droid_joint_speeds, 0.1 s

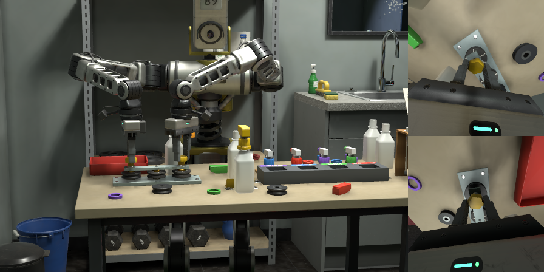R joints 105 46 -113 93 -80 78 -58, 480 -237 80, 0 0 -100, -98 -21 0, 34. L joints 111 -10 -123 67 -55 67 118, 457 -84 80, 0 0 -100, 81 -59 0, 35. Torso joints 343. Base. Camera 2453 14 464, -99 -1 -16, -1 100 0

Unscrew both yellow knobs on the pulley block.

[0.13, -0.03, -0.12, 0.00, 0.09, -0.02, -2.11, 0.78, 0.20, -0.09, -0.24, 0.01, 0.36, -0.12, 1.97, 0.77, -0.021, 0.000, 0.000, 0.00]
